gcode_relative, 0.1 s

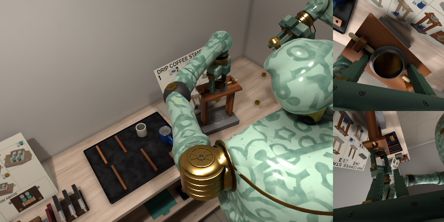R 509 -223 1237, -9 81 -58, -99 -12 0, 22. L 533 -9 1089, -1 -1 -100, 59 -81 1, 84. Base. Camera -245 354 1824, 68 -11 -72, -25 -96 -9

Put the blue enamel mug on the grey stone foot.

T2 G91 G1 X0.1 Y0.4 Z12.7
